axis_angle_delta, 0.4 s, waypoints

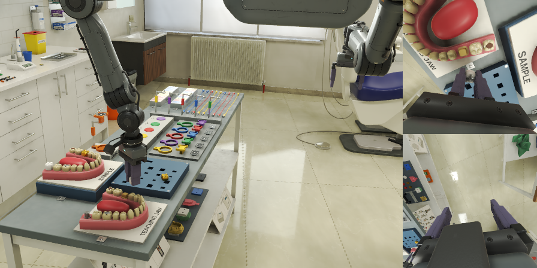R 605 -213 305, 0 0 -100, 0 -100 0, 94. L 42 450 72, 0 0 -100, 61 80 0, 23. Base. Camera -1032 -28 690, 91 22 -37, 24 -97 3

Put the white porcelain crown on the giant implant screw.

right position: 0.0 0.0 0.0
left position: -12.2 4.3 0.5; rotation: 0.00 0.00 -1.00 27.1; gripper: 2.0
